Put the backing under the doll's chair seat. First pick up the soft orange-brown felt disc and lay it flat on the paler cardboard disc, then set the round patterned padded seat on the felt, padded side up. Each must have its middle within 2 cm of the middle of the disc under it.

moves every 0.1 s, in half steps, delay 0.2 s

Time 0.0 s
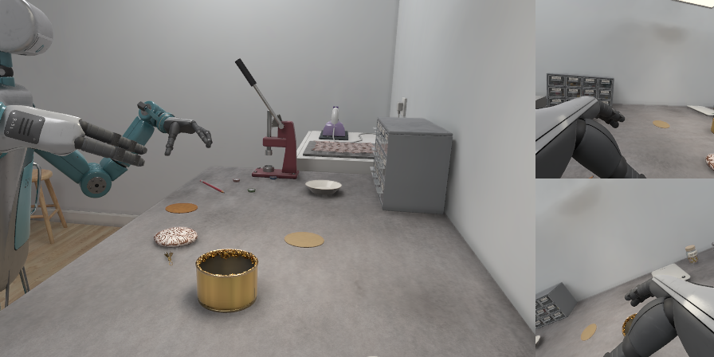C514 R444528402541540582589505454096t515488623i521606624m504606625e374575370 L444553552521560423404527495096t515512623i521394624m504394625e365584573

hold
R498494500 L500494500e495492507
R498482500e493482495 L498480498e486476518
R496466498500500498500e487464492 L496462499500500498500e479454524
R496452498e489452489 L496450499e477440523
R498444500e496442483 L498444500e481434522
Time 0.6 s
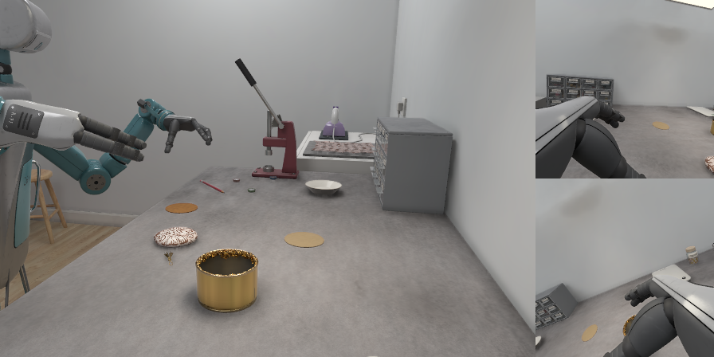C514 R444525402541540582589505454096t515488623i521606624m504606625e374573369 L443550552521560423404527495096t515512623i521394624m504394625e363582575

R500450500e496448485 L500450500e484440514
R500456500e495454491 L502456500e487444508
R500462500e495458495 L500462500e485448504
R502460500e497458494 L500460500e485446504
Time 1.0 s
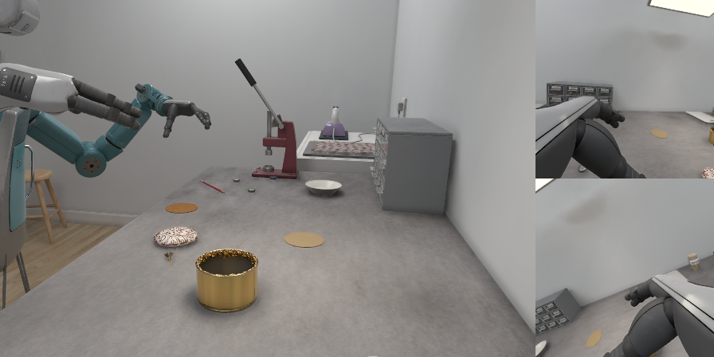C514 R443514402541539582589505454096t515488623i521606624m504606625e372562366 L443538552521560423404528495096t515512623i521394624m504394625e359569579

R502460500e497458494 L502462502e485446504
R502464500e497458496 L502466502e485446504
R502474502e492466501 L502476500e484452500
R504488502500500502500e496482503 L502490500500500502500e488470502
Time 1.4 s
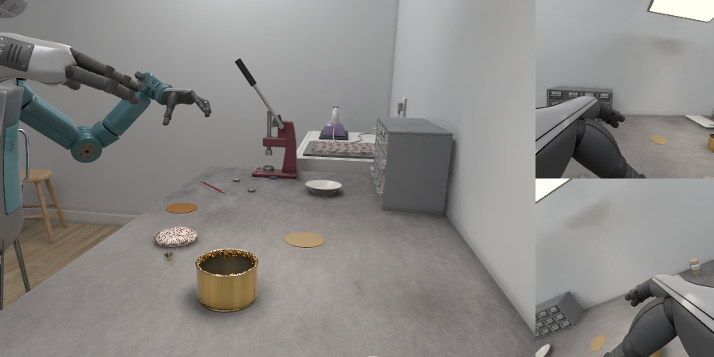C514 R443505402541539582589505454096t515488623i521606624m504606625e372553365 L443530552521560423404528495096t515512623i521394624m504394625e357557580

Le494488503
hold
hold
hold
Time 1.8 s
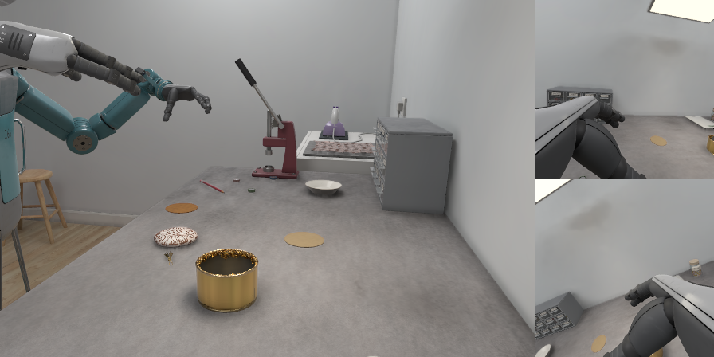C514 R444503402540540582589506454096t515488623i521606624m504606625e371548365 L444528552520560423404527495096t515512623i521394624m504394625e354550581

L500498500
Ri499500500m500496500
Ri497500500m500476497
Ri496500500m501449480
Ri495500500m502445456
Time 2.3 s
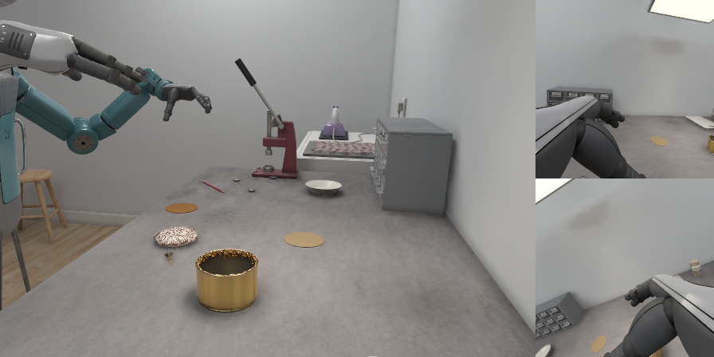C514 R444503402540540582589505454096t515488623i521606624m504605625e371548365 L444528552520560423404527495096t515512623i521394624m504394625e354550581

Rm502466457
Rm501488473
hold
Rm500499495
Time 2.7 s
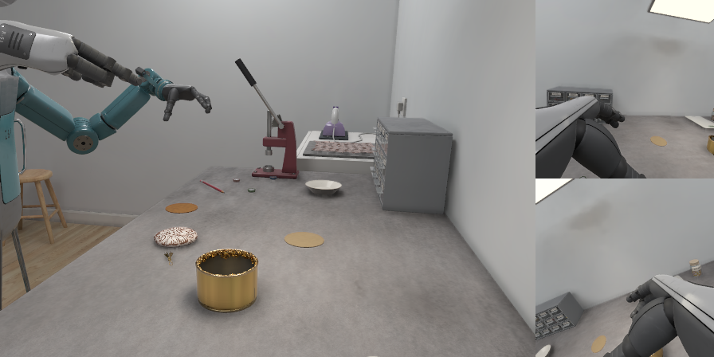C514 R444503402540540582589505454073t515488623i516605624m506546586e371548365 L444528552520560423404527495096t515512623i521394624m504394625e354550581

hold
R504502502t500503501i500491502
R514512516t500509502i500486502m500500499
R530524534t500511501i500484501
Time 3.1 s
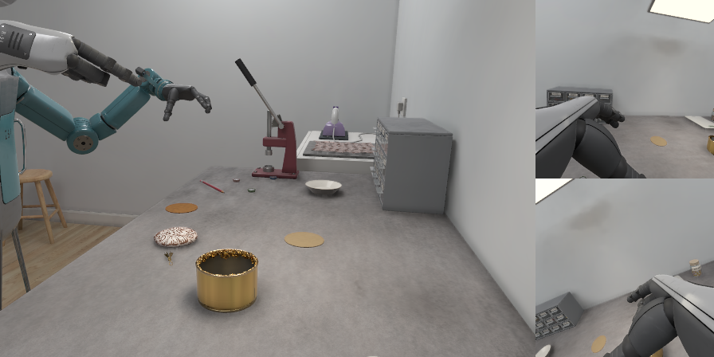C514 R444503402540540582589505454072t515488623i515605624m506544575e371548365 L444528552520560423404527495096t515512623i521394624m504394625e354550581

R546538552t500512500i500488500
R556546566t500510500i500490500
R559550574t500511500i500495500
R556550580498500500500t500502500i500499500
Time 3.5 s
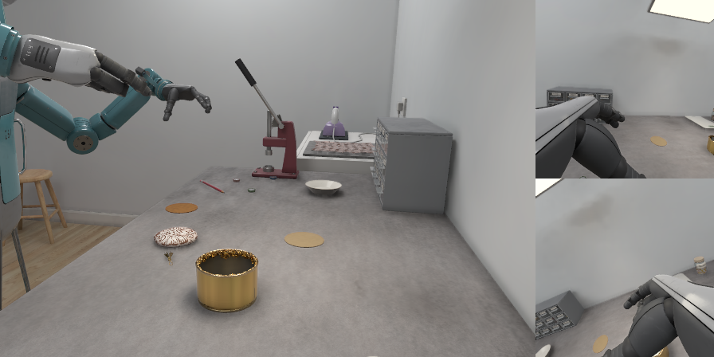C514 R450508409540540582589505454052t515499625i515588625m506544575e372549366 L444528552520560423404527495096t515512623i521394624m504394625e354550581

R548550585494498501500t500511500i500489499m500500498
R539550590490494503500t500501500i500499500m500500499
R530548595486492502500t500503500m500500501
R520548597485494504500t500501500m500500501
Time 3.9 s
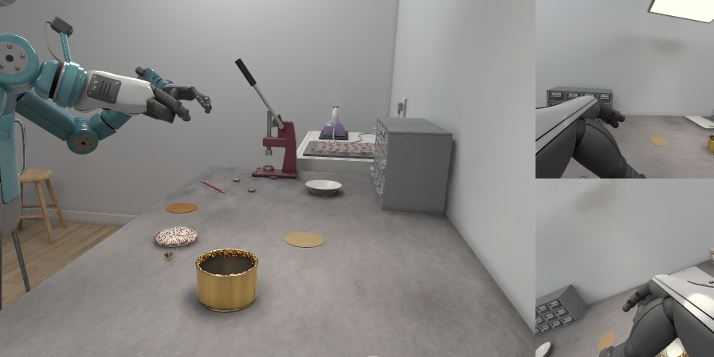C514 R462518426539542582589505455040t515508625i515581625m506544574e378548366 L444528552521560423404527495096t515512623i521394624m504394625e354550581

R509546600485494504500
R499544601485492504500t500501500
R489544599483492504500
R482544596483492504500
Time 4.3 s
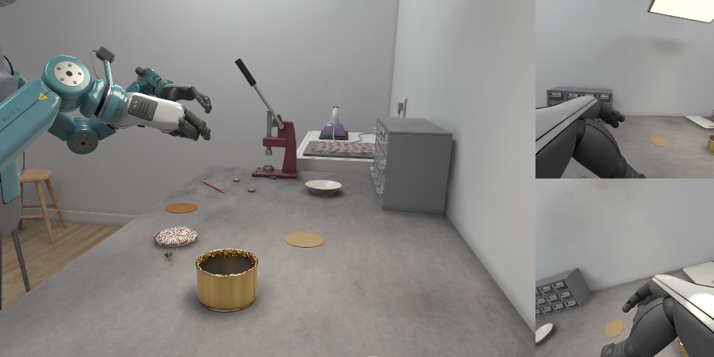C514 R466529446533551579591503459036t515512625i515582626m506544574e393542366 L444528552521560423404527495096t515512623i521394624m504394625e354550581

R471544597483490504500
R464544596481490504500
R456542593479490505500
R454542593479488505500
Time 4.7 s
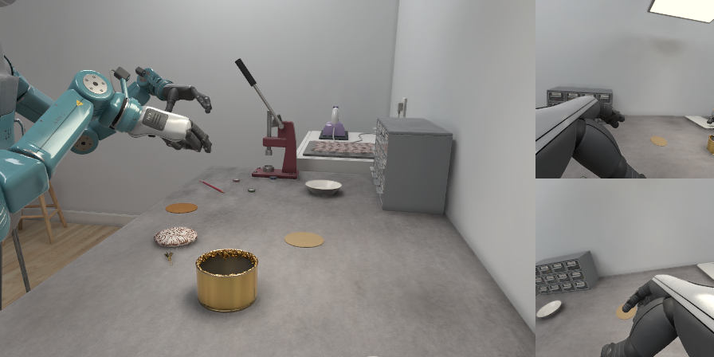C514 R462539467527561574594501465036t515512625i515582626m506544574e408545379 L444528552520560423404527495096t515512623i521394624m504394625e354550581

R456544593479488505500
R460548592479488505500
R464552592479488505500e516516595
R470556591479488505500e513510590
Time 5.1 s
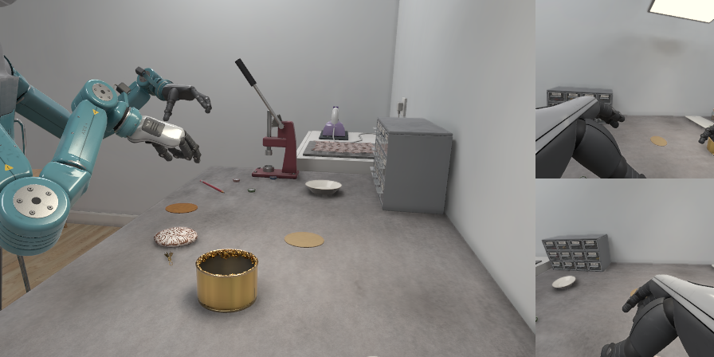C514 R453549487519573566596499472036t515512625i515582626m506544574e416554401 L444528552520560423404527495096t515512623i521394624m504394625e354550581

R478558590479490505500e505508585
R483562589481490506500e498506580 L500500500
R487568583483490504500e491504571
R491574573485492504500e488506559
